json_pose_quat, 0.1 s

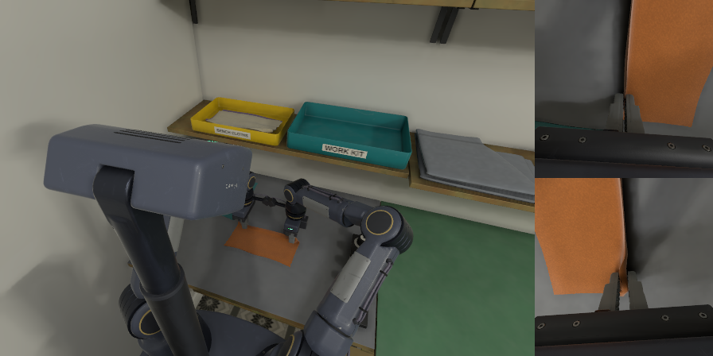R 489 -64 18, -2 0 -100, 100 -1 -2, 11. L 495 125 15, -2 0 -100, -100 0 2, 2. Base. Camera -167 -180 819, 74 24 -62, 32 -95 1
{"right": {"position": [0.489, -0.064, 0.018], "rotation": [0.008, -0.710, -0.704, 0.006], "gripper": 0.011}, "left": {"position": [0.495, 0.125, 0.015], "rotation": [0.008, 0.706, -0.709, -0.005], "gripper": 0.002}, "base": [0.000, 0.000, 0.000]}

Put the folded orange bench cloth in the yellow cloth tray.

{"right": {"position": [0.491, -0.063, 0.017], "gripper": 0.006}, "left": {"position": [0.497, 0.125, 0.015], "gripper": 0.000}}
